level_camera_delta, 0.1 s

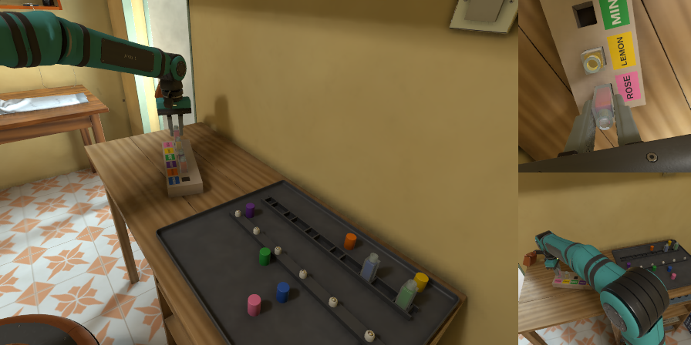R -276 423 969, 0 100 0, -95 0 -32, 21. Camera 1278, 2 51 86, 100 -5 0

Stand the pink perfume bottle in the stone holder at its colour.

R499517500500500500495
